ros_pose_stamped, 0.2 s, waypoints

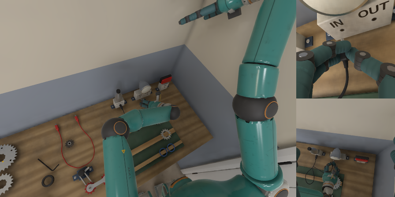R 647 -156 528, 60 29 -75, 36 -93 -8, 126, tips 0 -75 146, 12 74 147, -12 74 147. L 614 -20 41, 71 26 -65, -3 -92 -40, 0, tips 0 9 144, 12 -1 142, -12 -13 147. Camera 258 215 771, 43 -31 -85, -35 -92 16
right_pose: {position: {x: 0.6469, y: -0.1563, z: 0.5278}, orientation: {x: -0.921, y: -0.157, z: -0.342, w: 0.100}}
right_gripper: {position: 0.1261}
right_thumb: {thumb_x: 0.0000, thumb_y: -0.0749, thumb_z: 0.1456}
right_index: {index_x: 0.0115, index_y: 0.0736, index_z: 0.1467}
right_middle: {middle_x: -0.0115, middle_y: 0.0736, middle_z: 0.1467}
left_pose: {position: {x: 0.6145, y: -0.0202, z: 0.0406}, orientation: {x: -0.904, y: 0.093, z: -0.376, w: 0.183}}
left_gripper: {position: 0.0000}
left_thumb: {thumb_x: 0.0000, thumb_y: 0.0085, thumb_z: 0.1440}
left_index: {index_x: 0.0115, index_y: -0.0010, index_z: 0.1420}
left_middle: {middle_x: -0.0115, middle_y: -0.0132, middle_z: 0.1466}

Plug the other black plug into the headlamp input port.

left_pose: {position: {x: 0.6195, y: -0.0198, z: 0.0416}, orientation: {x: -0.904, y: 0.094, z: -0.376, w: 0.182}}
left_thumb: {thumb_x: 0.0000, thumb_y: -0.0013, thumb_z: 0.1389}
left_index: {index_x: 0.0115, index_y: -0.0003, index_z: 0.1418}
left_middle: {middle_x: -0.0115, middle_y: 0.0046, middle_z: 0.1387}
